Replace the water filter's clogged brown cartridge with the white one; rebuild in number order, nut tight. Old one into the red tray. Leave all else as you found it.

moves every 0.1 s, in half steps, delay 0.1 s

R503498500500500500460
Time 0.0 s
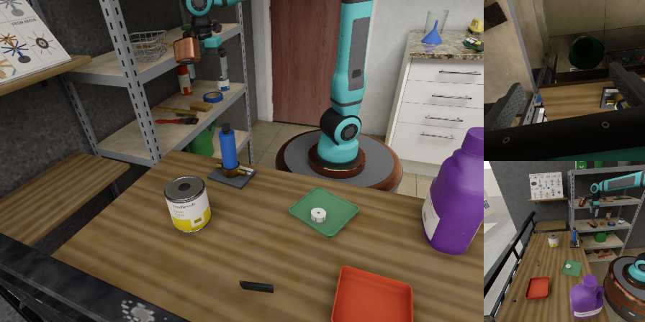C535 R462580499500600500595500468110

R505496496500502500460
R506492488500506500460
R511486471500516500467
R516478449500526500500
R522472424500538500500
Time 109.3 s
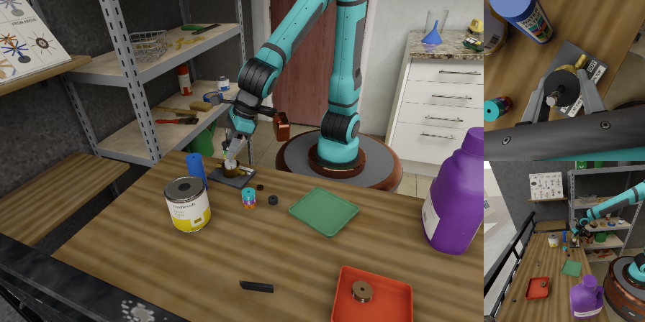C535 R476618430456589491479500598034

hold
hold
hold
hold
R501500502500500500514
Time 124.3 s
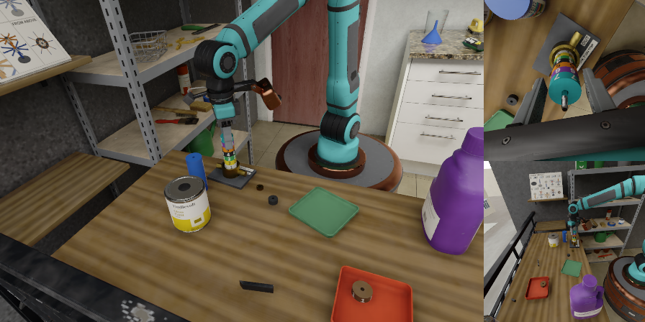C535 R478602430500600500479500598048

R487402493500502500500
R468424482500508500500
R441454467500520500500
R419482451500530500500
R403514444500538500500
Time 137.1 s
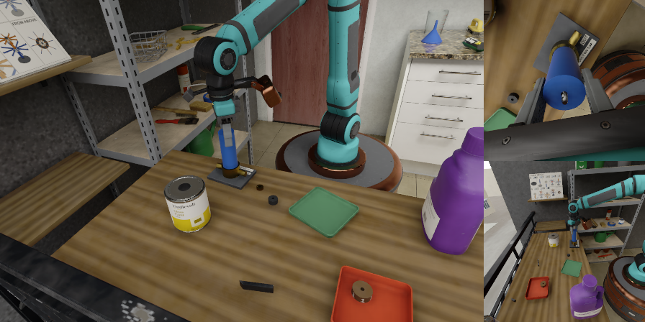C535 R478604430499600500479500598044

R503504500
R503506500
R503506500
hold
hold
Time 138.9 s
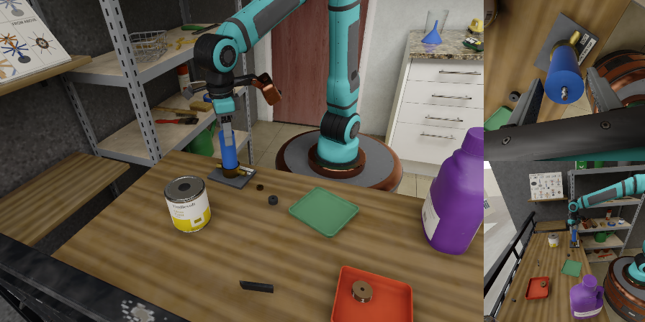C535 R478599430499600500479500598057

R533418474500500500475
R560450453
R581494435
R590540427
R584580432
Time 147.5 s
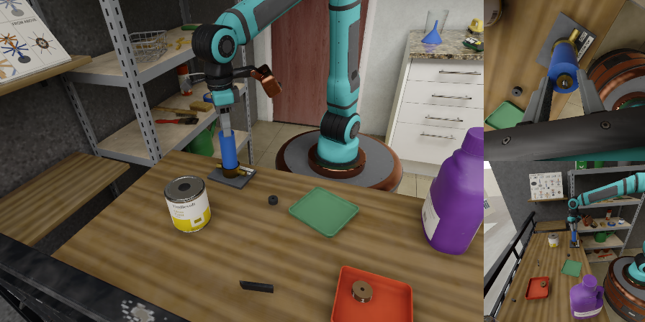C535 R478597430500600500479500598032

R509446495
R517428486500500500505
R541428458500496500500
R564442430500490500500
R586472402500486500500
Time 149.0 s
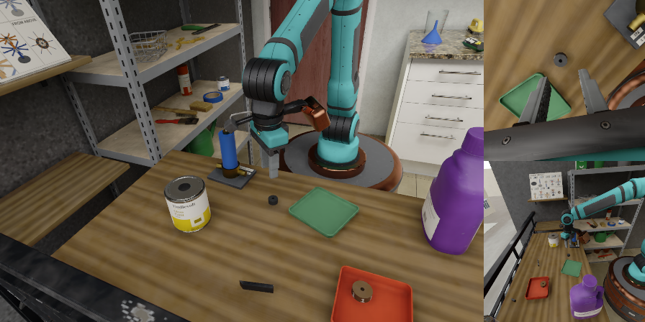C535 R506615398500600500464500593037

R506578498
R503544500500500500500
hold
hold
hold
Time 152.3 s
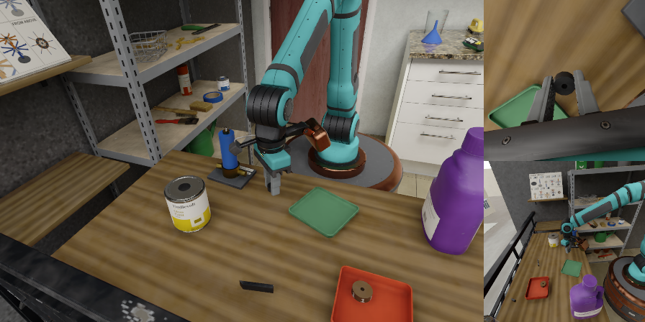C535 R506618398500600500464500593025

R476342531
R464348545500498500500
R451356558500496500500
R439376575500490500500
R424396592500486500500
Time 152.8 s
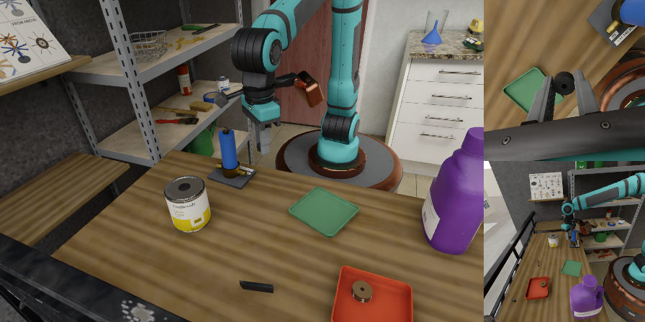C535 R499591406500600500463500593025

R413426606501482502500
R406456614501482502500
R409490611501484502500
R419518598501488502500
R442534573501492502500
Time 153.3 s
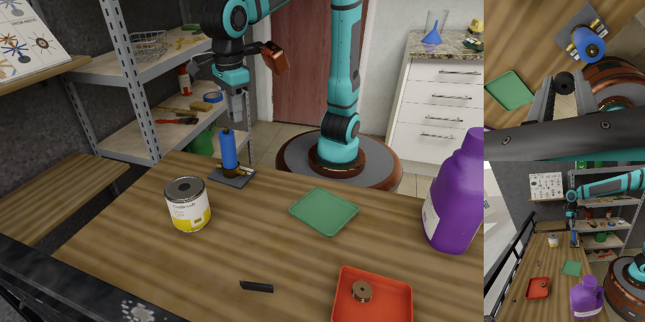C535 R483583425501600500453501588025

R466538544
R484530522
hold
hold
hold
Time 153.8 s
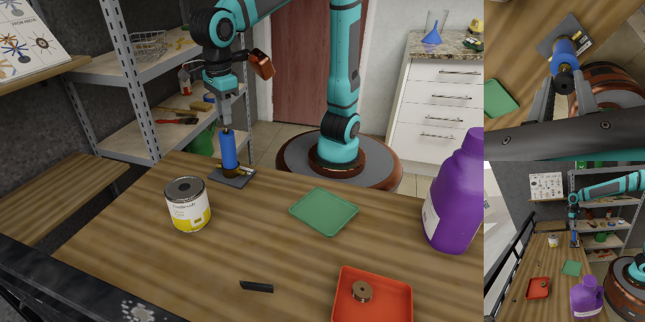C535 R478588430500600500451500587025

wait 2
R503500500
R503504500
R503506500
R503510500
R501510502
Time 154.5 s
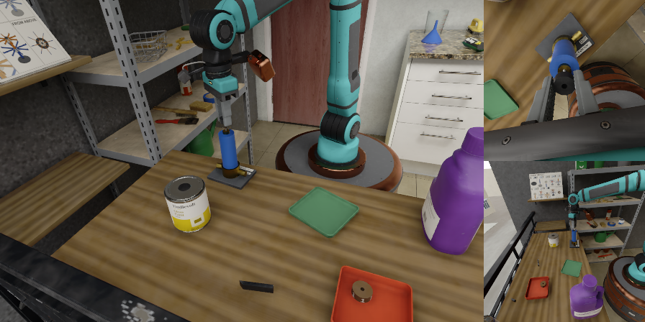C535 R478590430500600500451500587025

R501512502
R501510502
R504510502
R504510502
R504510502
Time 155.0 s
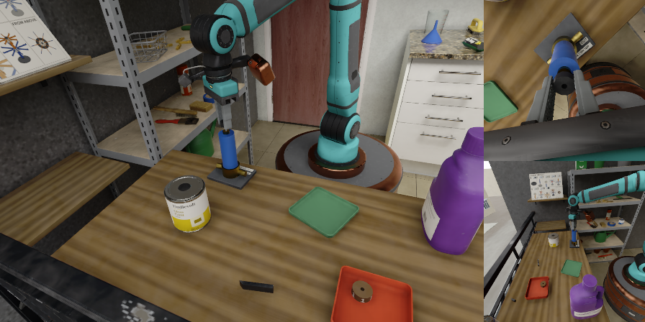C535 R478592430500600500451500587025

R501508502
hold
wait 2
R503498500
hold
hold
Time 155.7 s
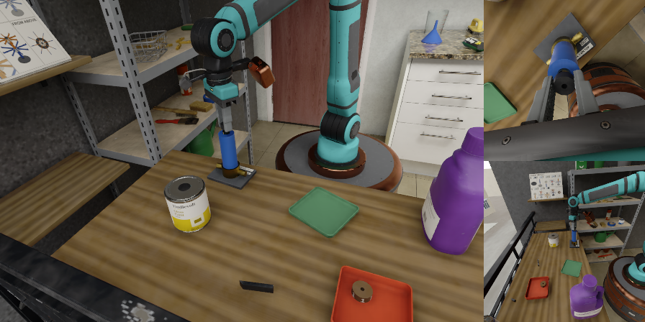C535 R478594430500600500451500587025

R503500500
R501502502500506500500
R501504502500544500500
R501502502500590500500
R501500502500630500500
R502500503500650500500
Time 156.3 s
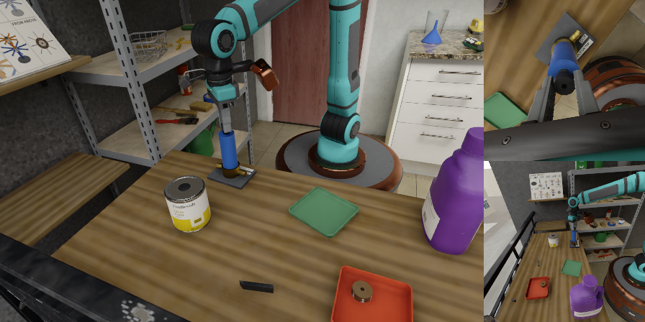C535 R478594430500600500482500598025

R502500503500658500500
R502500503498660501500
R502500503498660501500
R502500503498660501500
R504500502500660500500
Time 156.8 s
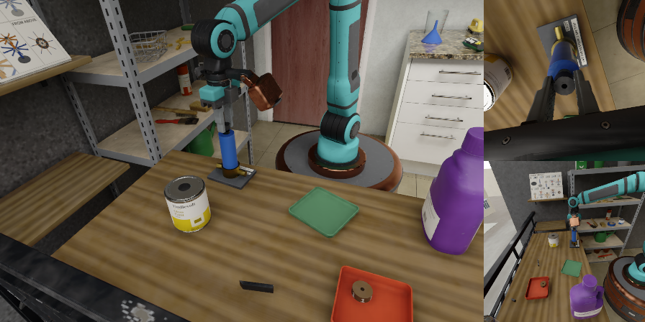C535 R478594431500600500574500568025

R504500502500660500500
R504500502500662500500
R504500502500662500500
R501500502500662500500
R501500502501662502500
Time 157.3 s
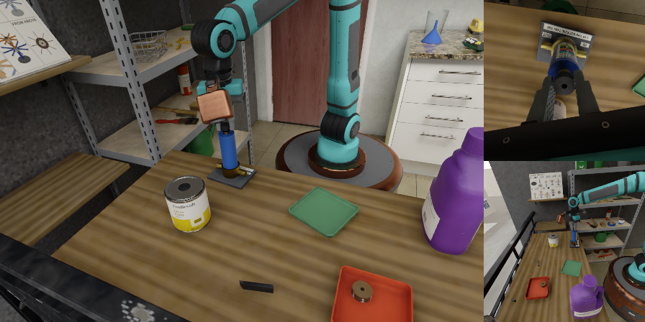C535 R478594431500600500596500472025

R503500500501660502500
R503500500501660502500
R503500500500660500500
R503500500500662500500
R503500500500662500500
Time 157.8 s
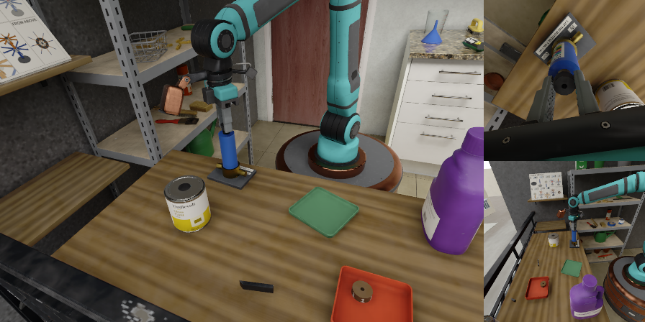C535 R478594430500600500525500403025

R503500500500662500500
R503500500500662500500
R501500502500660500500
R501500502500660500500
R501500502500660500500
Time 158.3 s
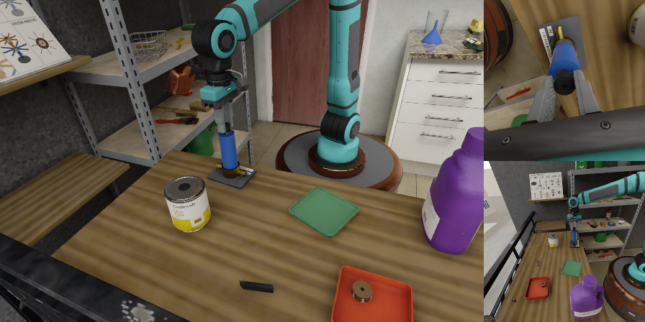C535 R478594430500600500430500428025

R501500502500662500500
R501500502500662500500
R503500500500662500500
R503500500500654500500
R503500500500616500500
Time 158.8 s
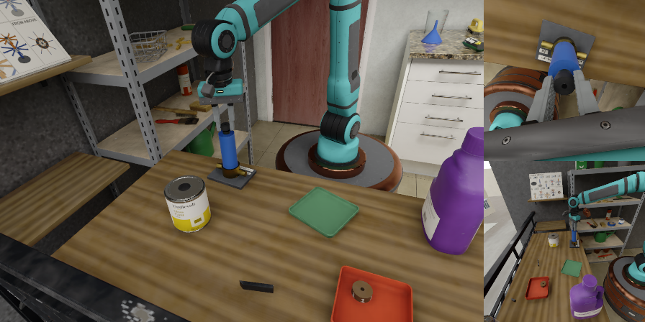C535 R478594430500600500403500523025

hold
hold
hold
R501500502500504500500
hold
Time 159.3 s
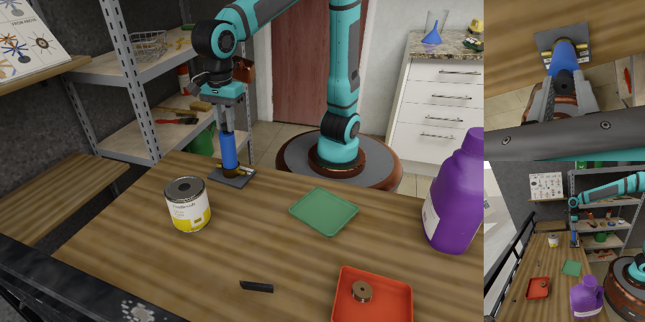C535 R478594430500600500414500551025

hold
R501498502500498500510
R504498502500490500507
R504498502500452500500
R504496502500410500500
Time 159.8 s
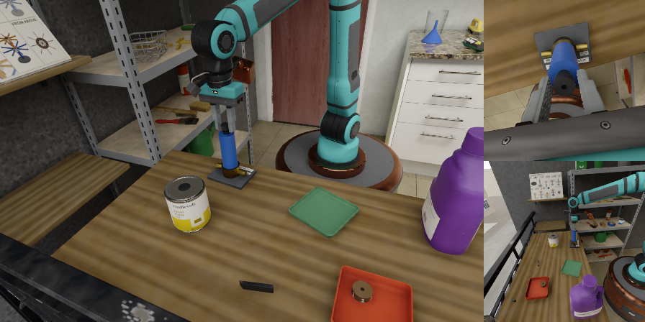C535 R478594430500600500412500547032

R504496502500374500500
R501496502500354500500
R501496502500346500500
R501496502500342500500
R503498500500340500500
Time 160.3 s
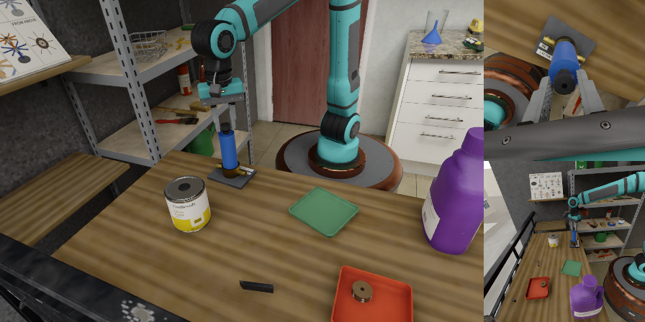C535 R478594431500600500408500462032

R503498500498340501500
R503498500498340501500
R501496502498340501500
R501496502498340501500
R501496502498340501500
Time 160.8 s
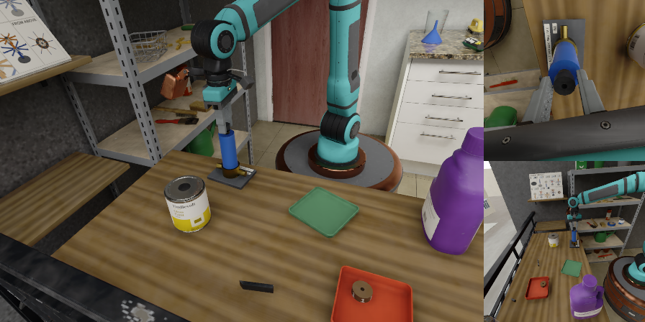C535 R478594430500600500485500401032

R503498500500340500500
R504498502500340500500
R504498502500340500500
R501498502500340500500
R501496502500340500500
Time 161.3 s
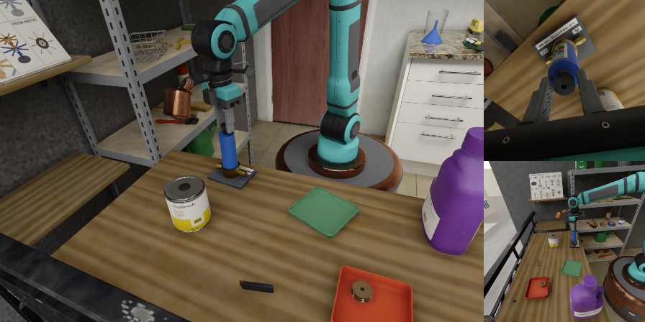C535 R478594430500600501577500436032

R501496502499340498500
R501496502499340498500
R501498502499340498500
R503498500500340500500
R503498500500340500500
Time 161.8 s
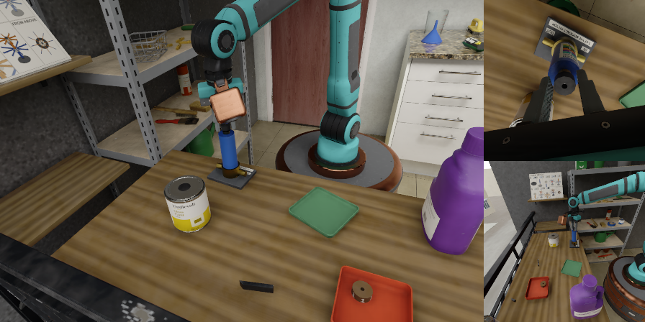C535 R478594431500600500594500533032

R503498500500340500500
R501498502500340500500
R501498502502340499500
R503496500502340499500
R503496500502340499500
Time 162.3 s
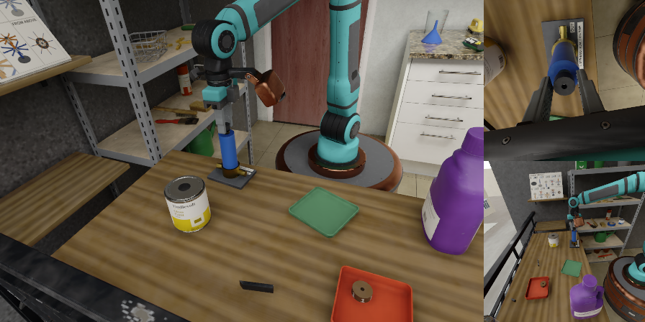C535 R478594430500600500510500599032

R503496500500346500500
R501498502500384500500
hold
hold
R503498500501490502489
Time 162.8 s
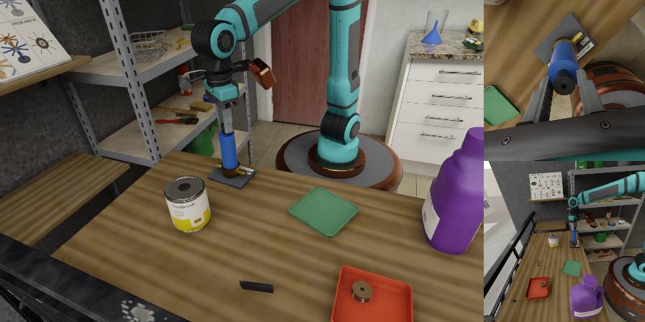C535 R478594430500600500452500587032

hold
R504496502
R504496502500500500500
R504496502500508500500
R504496502500546500494
R504496502500592500500
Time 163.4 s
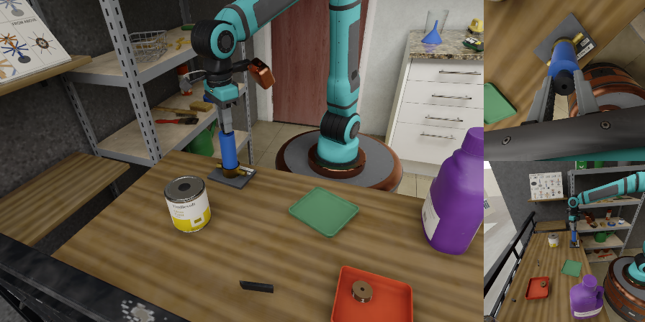C535 R478594430500600500459500591025

R504496502500630500500
R504496502500650500500
R504496502500656500500
R504496502500660500500
R504496502500660500500
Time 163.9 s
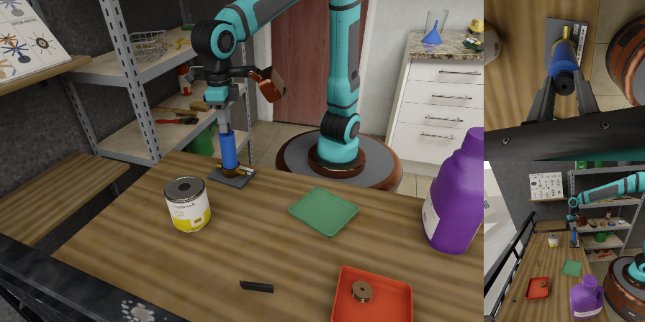C535 R478594431500600500540500592025

R503496500500662500500
R503496500500662500500
R503496500500662500500
R503496500500662500500
R503496500500662500500
